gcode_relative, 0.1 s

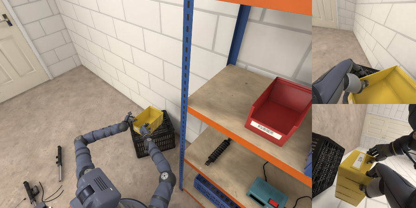R 618 338 579, 85 30 -42, -30 95 7, 0, tips 16 39 124, 20 51 126, 4 51 126, -12 51 122, -27 49 109. L 605 485 583, 74 -10 -66, -6 -99 8, 0, tips 15 -40 124, 21 -53 125, 4 -52 126, -12 -50 121, -27 -50 109. Camera 109 -393 1707, 46 55 -70, 71 -70 -8

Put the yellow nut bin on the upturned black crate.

T1 G91 G1 X-0.8 Y-0.6 Z-8.4
T2 G91 G1 X0.0 Y0.0 Z-8.7
